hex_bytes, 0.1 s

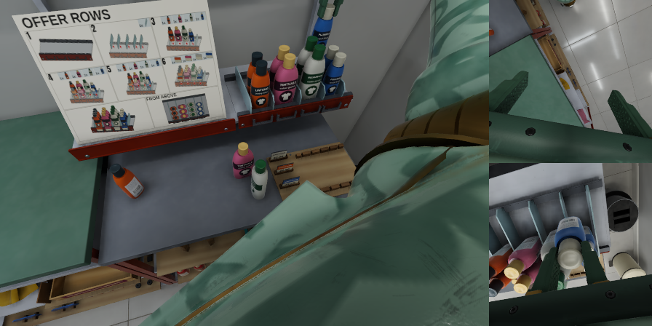R 225 263 665, -2 100 2, 97 1 24, 29. L -475 107 -103, -1 100 0, -40 0 -92, 110. Base. Head -41 56. Camera 1457, 0 83 55, 100 0 0

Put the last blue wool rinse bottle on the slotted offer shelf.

7F78308667F87F57EEFFE800800800800800800000800800800800800
